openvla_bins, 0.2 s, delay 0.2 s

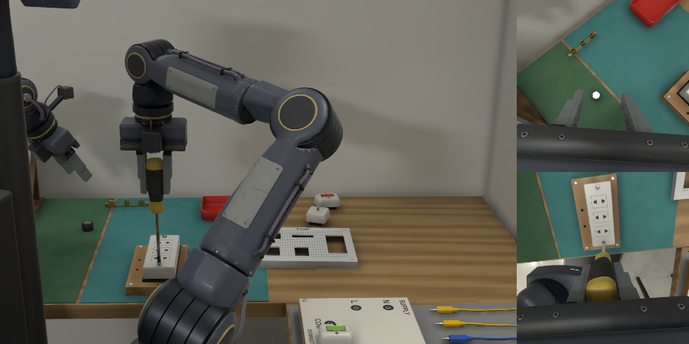R -182 25 1417, -2 94 35, 100 1 1, 29. L -374 -2 1656, 39 65 65, 70 26 -67, 50. Base. Camera 726, 0 -94 -35

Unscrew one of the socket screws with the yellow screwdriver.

128 124 126 129 151 137 0 128 128 128 128 128 128 117 128 128 128
